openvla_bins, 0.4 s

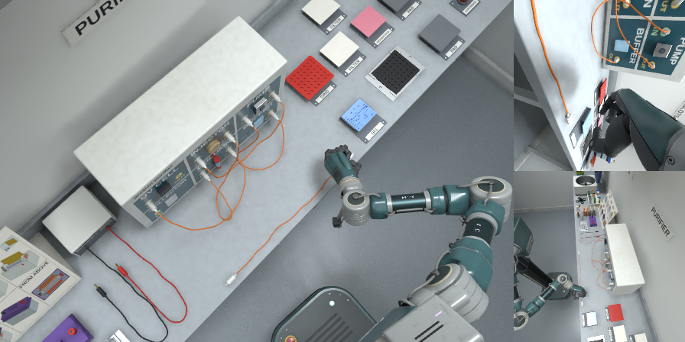R 263 -43 1473, 50 -46 74, -80 -57 19, 14, tips 17 26 106, 17 66 107, 6 43 74, -10 40 66, -21 39 60. Base. Camera 1483, 1 -28 -96

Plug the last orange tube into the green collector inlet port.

144 123 165 121 125 150 39 128 128 128 128 129 128 128 128 128 128 128 128 128 128 128 128 128 128
